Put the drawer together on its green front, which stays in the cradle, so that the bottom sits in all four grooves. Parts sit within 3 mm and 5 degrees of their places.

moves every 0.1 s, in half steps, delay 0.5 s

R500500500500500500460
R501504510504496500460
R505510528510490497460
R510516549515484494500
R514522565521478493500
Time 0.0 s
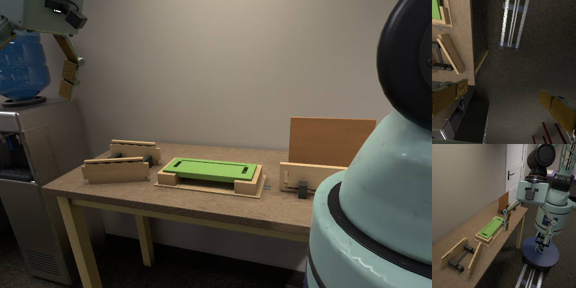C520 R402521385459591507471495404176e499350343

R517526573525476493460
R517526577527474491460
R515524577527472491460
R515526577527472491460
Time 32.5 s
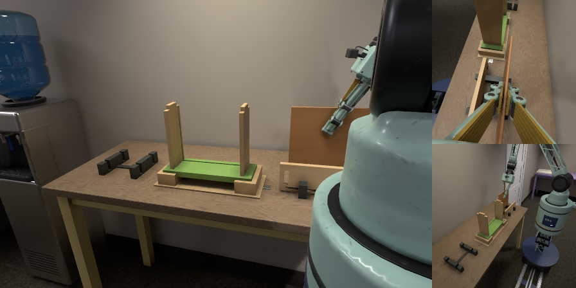C520 R585556441455588515531500595004e604369395

hold
hold
hold
R487480508
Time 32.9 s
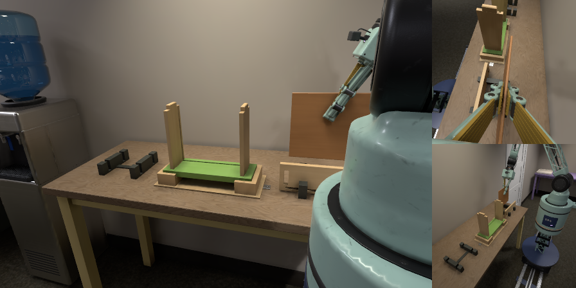C520 R585546441455588515531499595004e600363387

R469460514
R450436520
R439422525
R433412528500500504500
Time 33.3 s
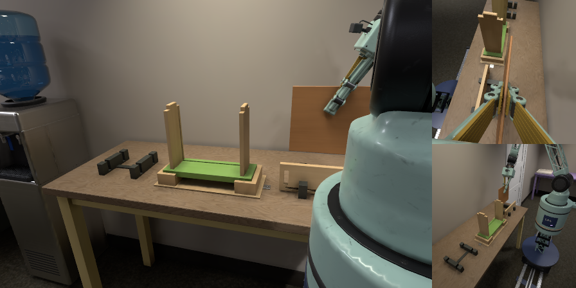C520 R585543441454587515531500595004e599362385

R431412530
R427418531503500506500
R419424528
R412428524
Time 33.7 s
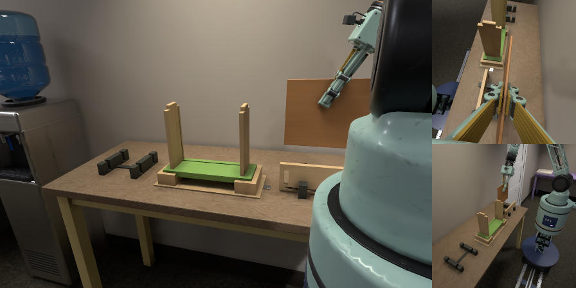C520 R578533444455588515531500595004e588355378

R406436521503500506500
R399446516
R395452514
R393458511503500506500
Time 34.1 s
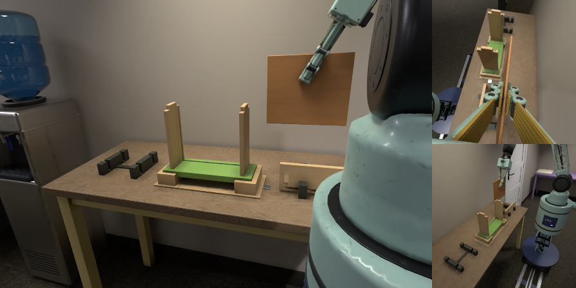C520 R563516450455588515531500595004e575348367

R391462511
R391466511
R391466511501500508500
R389466511
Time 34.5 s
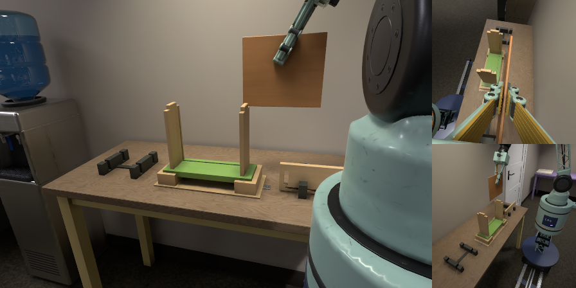C520 R546505453455588515531500595004e566345361

R391468511
R398478510
R410492509
R442522507
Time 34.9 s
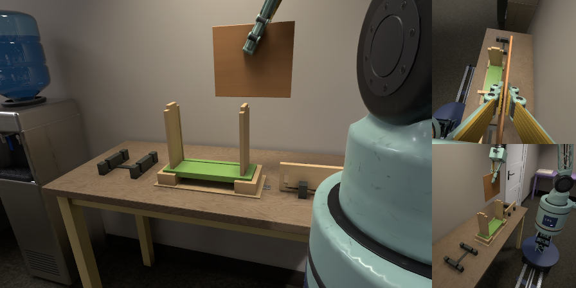C520 R521496456454588516531499595004e556343354

R476546503
R498548502
R502532502
R502522500500500500500
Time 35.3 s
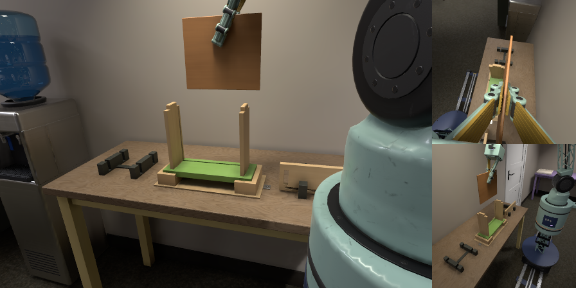C520 R500490458454587516531499595004e549342353

R502518500
hold
hold
hold
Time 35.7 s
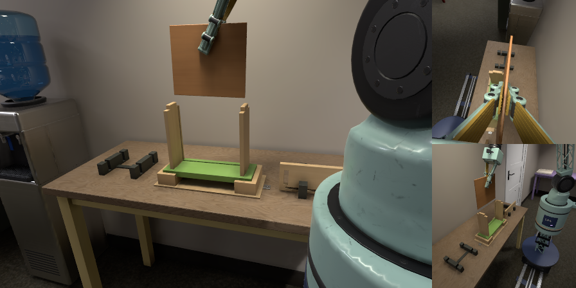C520 R494497458451586516531500595004e548344360

hold
R502508500
R502514500
R502518500
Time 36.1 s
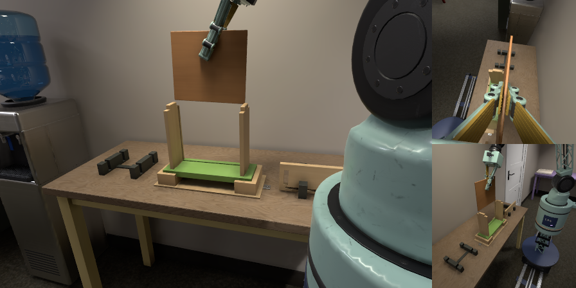C520 R494501458451586516531500595004e547345361

R502514498
R504512498
R508508497
R506508497
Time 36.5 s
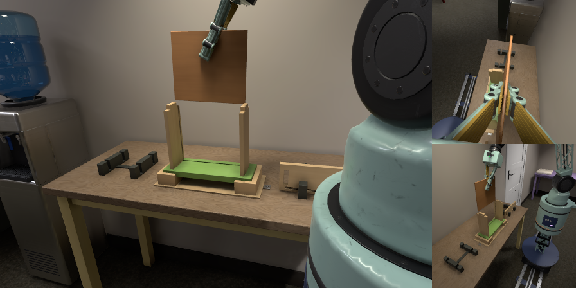C520 R494501458451586516531500595004e547345362

R504508500
R500512500
R500510500
hold
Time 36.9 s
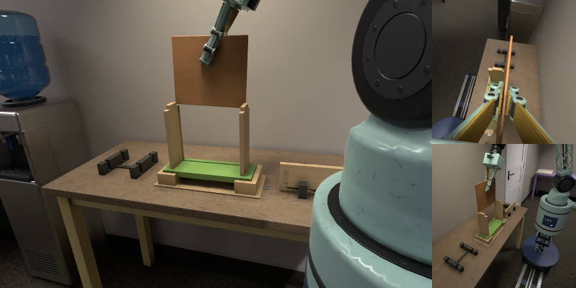C520 R495504458451586516531500595004e547346364

hold
hold
R496516502500500498500
R492532503500500496500
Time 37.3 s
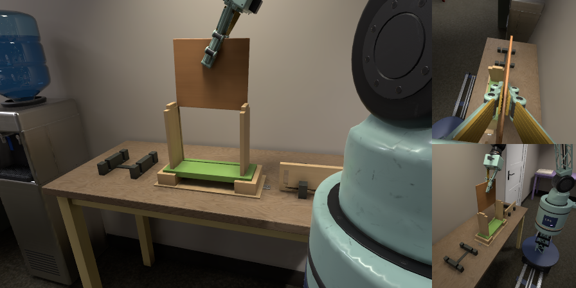C520 R496507458451586516531500595004e547346366

R489542505499500494500
R492544503499500494500
R496552500
R498562500
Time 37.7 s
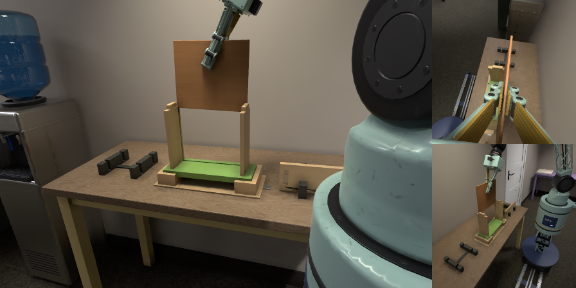C520 R496508458452586516531499595004e547347366

R500568500
R502570500
R502570500
R502572500
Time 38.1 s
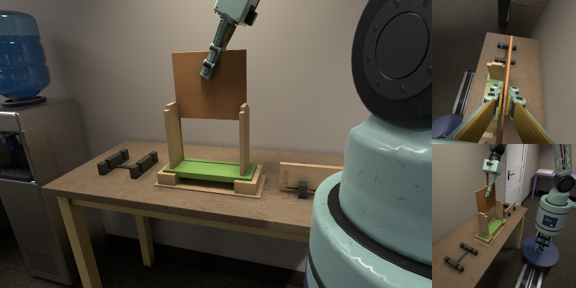C520 R494517459455588516531499595004e544350374

R500570500
R500570500
R500568500
R502564500
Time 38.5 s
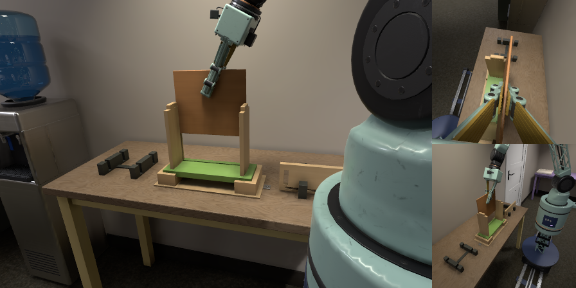C520 R494530459454588515531500595004e543354383

R502548500
R500532500
R500522500
R500518500
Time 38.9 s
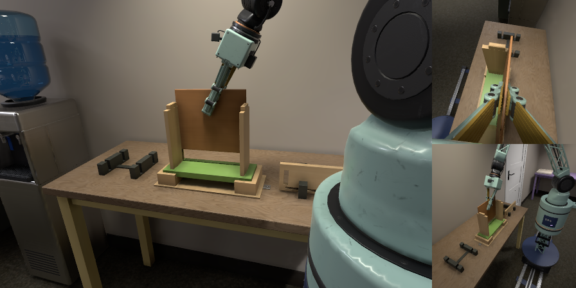C520 R494547459454587516531499595004e540364399

R500512500
hold
hold
R500506500500500498510
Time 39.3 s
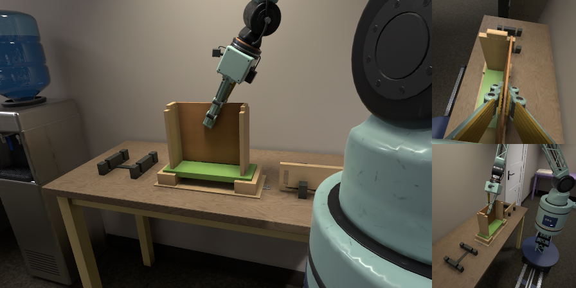C520 R494554459454588516531499595004e539369406

hold
hold
hold
R500494498500500500529
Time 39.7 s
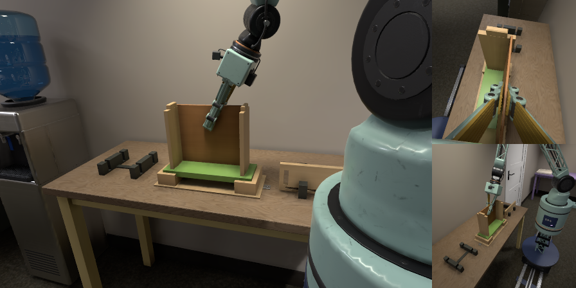C520 R494556459454588516531499595004e539370407

R500476500
R500450500
R500420500
R502404500
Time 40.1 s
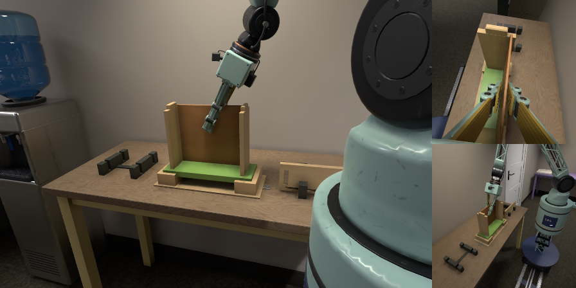C520 R494556459455588516531499595016e538370408

R513400494498498496500
R529406487495498493500
R548426480492498487500
R566448476492500481500
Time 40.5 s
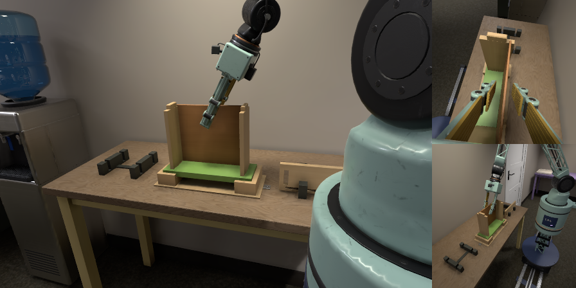C520 R494550459455588516531499595045e539367403

R582470474491500477500
R597486472491500471500
R609502471488500467500
R609516469488500465500
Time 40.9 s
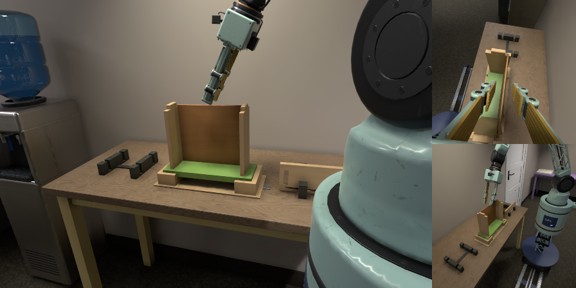C520 R497530457458590515531499595045e542355385

R608522463488500465500
R606528459486500463500
R603534456486502463515
R600542456486502463500
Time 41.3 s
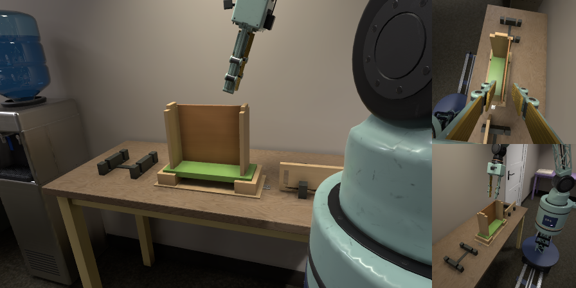C520 R515524452473596510531499595045e547349373

R597548452487500461500
R593554455487500461500
R587560451487498461500
R581564450490498463500
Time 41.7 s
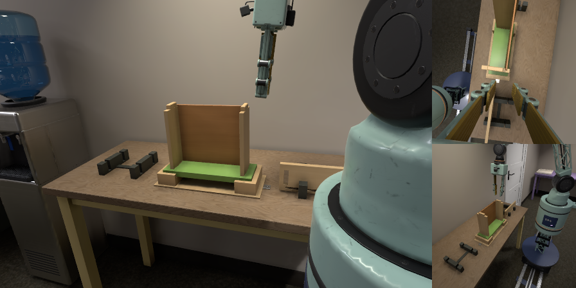C520 R539529443496600501531500595045e549349372

R574570447490498463500
R572572445490500465500
R567576450490500467500
R559578455491500471500
